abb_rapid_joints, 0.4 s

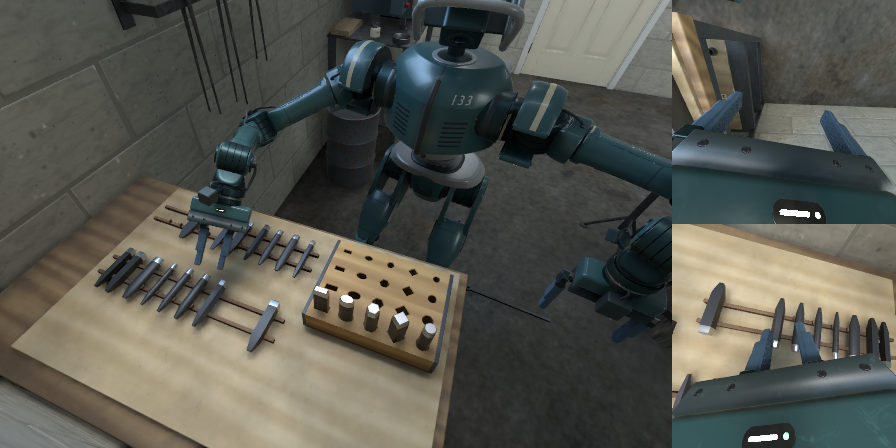R joints 61 40 -47 92 -133 72 1, 646 -228 115, 69 14 -71, 48 -83 30, 32. L joints 75 83 -62 109 92 -102 27, 379 420 114, 0 0 -100, 0 100 0, 110. Torso joints 288. Base. Camera 852 190 664, -58 -35 -74, -53 85 1
T_ROB_R: MoveAbsJ [60.7,40.2,-46.7,92.0,-132.7,71.8,1.2], vmax, fine, tool0;
T_ROB_R: g_MoveTo 32.4;
T_ROB_L: MoveAbsJ [74.6,82.5,-62.2,109.5,92.4,-102.4,26.7], vmax, fine, tool0;
T_ROB_L: g_MoveTo 110.0;
Set_torso [287.6];
Set_base [0.0,0.0,0.0];

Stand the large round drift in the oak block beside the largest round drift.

T_ROB_R: MoveAbsJ [55.0,40.4,-40.6,88.3,-133.4,68.9,19.1], vmax, fine, tool0;
Set_base [0.0,-0.3,0.0];
